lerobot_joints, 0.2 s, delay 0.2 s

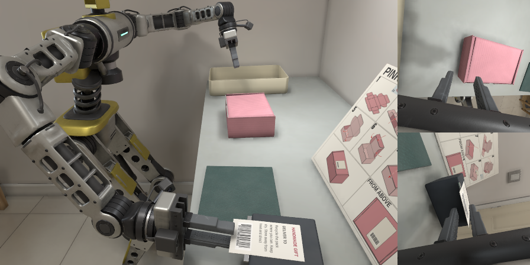R joints 63 90 -119 83 -85 -51 93, 427 -607 854, 99 -15 -6, 6 -1 100, 22. L joints 87 52 -80 104 93 -77 51, 484 171 959, 20 -31 -93, -3 -95 31, 40. Torso joints 362. Base. Camera 424 -977 1230, -8 89 -44, 100 6 -6
{"right_j1.pos": 63.4, "right_j2.pos": 90.4, "right_j3.pos": -118.6, "right_j4.pos": 83.2, "right_j5.pos": -84.8, "right_j6.pos": -51.0, "right_j7.pos": 92.8, "right_grip.pos": 20, "left_j1.pos": 87.5, "left_j2.pos": 52.4, "left_j3.pos": -79.8, "left_j4.pos": 103.7, "left_j5.pos": 92.6, "left_j6.pos": -76.6, "left_j7.pos": 51.1, "left_grip.pos": 37, "t1.pos": 362.1, "forward.pos": 0.0, "left.pos": 0.0, "turn_left.pos": 0.0}

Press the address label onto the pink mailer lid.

{"right_j1.pos": 63.6, "right_j2.pos": 89.1, "right_j3.pos": -117.9, "right_j4.pos": 81.7, "right_j5.pos": -84.3, "right_j6.pos": -49.9, "right_j7.pos": 93.0, "right_grip.pos": 20, "left_j1.pos": 87.5, "left_j2.pos": 52.4, "left_j3.pos": -79.8, "left_j4.pos": 103.7, "left_j5.pos": 92.6, "left_j6.pos": -76.6, "left_j7.pos": 51.1, "left_grip.pos": 37, "t1.pos": 362.1, "forward.pos": -0.2, "left.pos": 0.0, "turn_left.pos": 0.0}
